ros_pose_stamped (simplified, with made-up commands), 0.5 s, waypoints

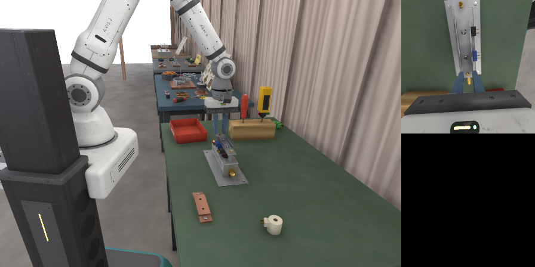R 202 -413 959, -1 0 -100, -32 95 1, 20. Base. Camera -617 -439 1310, 91 11 -41, 12 -99 2
pose: {position: {x: 0.2024, y: -0.4132, z: 0.9592}, orientation: {x: 0.161, y: -0.987, z: -0.002, w: 0.005}}
gripper: {position: 0.0198}
base: {forward: 0.0000, left: 0.0000, turn_left: 0.000}

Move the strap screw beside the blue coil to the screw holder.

pose: {position: {x: 0.2025, y: -0.4134, z: 0.9552}, orientation: {x: 0.161, y: -0.987, z: -0.002, w: 0.005}}
gripper: {position: 0.0000}
base: {forward: 0.0002, left: 0.0000, turn_left: 0.000}
